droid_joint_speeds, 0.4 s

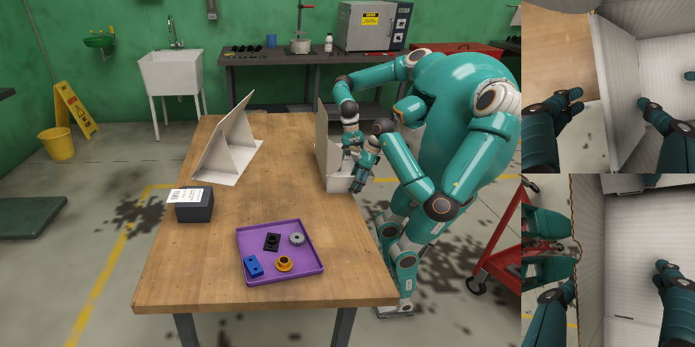R joints 65 42 -69 116 81 -82 84, 294 -41 836, -22 18 -96, 98 3 -22, 85, tips 0 -29 148, 12 74 147, -12 72 146. L joints 32 28 -35 130 32 -115 137, 351 119 847, 26 -5 -96, -22 -97 -1, 76, tips 0 51 145, 12 -43 147, -12 -42 146. Torso joints 482. Base. Camera 710 1049 1495, -1 -84 -54, -100 2 -2

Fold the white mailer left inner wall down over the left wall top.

[0.00, 0.00, 0.00, 0.00, 0.00, 0.00, 0.00, 0.32, 0.000, 0.000, 0.000, 0.000, 0.000, 0.000, 0.000, 0.000, 0.000, 0.03, 0.14, -0.15, -0.10, 0.04, 0.23, 0.09, 0.43, 0.000, -0.012, 0.002, 0.000, 0.000, 0.000, 0.000, 0.000, 0.000, -0.001, 0.000, 0.000, 0.000]
